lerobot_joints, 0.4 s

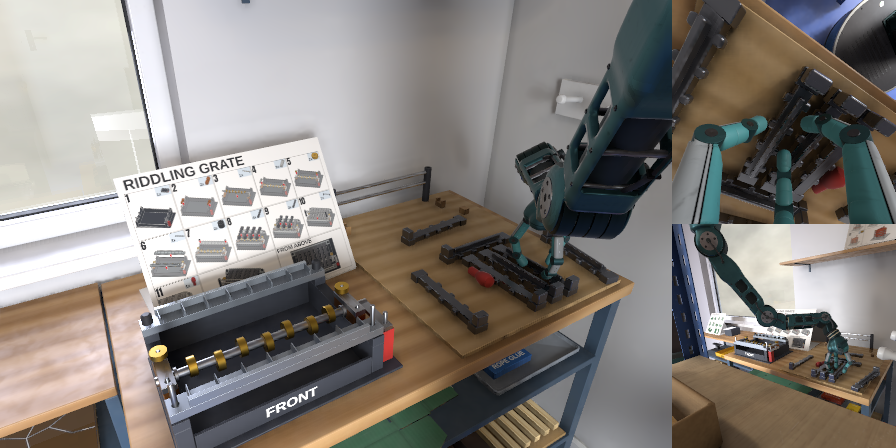R joints 22 25 62 -33 -62 -123, 508 -232 42, -1 0 -100, -34 94 0, 47, tips 0 -32 152, 27 16 152, -27 16 152. Torso joints 780. Base. Camera -205 324 562, 87 -15 -46, -18 -98 -1
{"j1.pos": 22.2, "j2.pos": 25.4, "j3.pos": 61.6, "j4.pos": -32.9, "j5.pos": -62.3, "j6.pos": -122.9, "grip.pos": 32, "thumb_x.pos": 0.0, "thumb_y.pos": -31.7, "thumb_z.pos": 152.3, "index_x.pos": 27.4, "index_y.pos": 15.8, "index_z.pos": 152.0, "middle_x.pos": -27.3, "middle_y.pos": 15.7, "middle_z.pos": 152.2, "t1.pos": 780.0, "forward.pos": 0.0, "left.pos": 0.0, "turn_left.pos": 0.0}

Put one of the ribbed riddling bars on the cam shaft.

{"j1.pos": 22.3, "j2.pos": 25.4, "j3.pos": 60.4, "j4.pos": -33.0, "j5.pos": -60.8, "j6.pos": -122.1, "grip.pos": 32, "thumb_x.pos": 0.0, "thumb_y.pos": -31.4, "thumb_z.pos": 152.0, "index_x.pos": 27.4, "index_y.pos": 16.0, "index_z.pos": 152.0, "middle_x.pos": -27.2, "middle_y.pos": 15.2, "middle_z.pos": 152.1, "t1.pos": 780.0, "forward.pos": 0.0, "left.pos": 0.0, "turn_left.pos": 0.0}
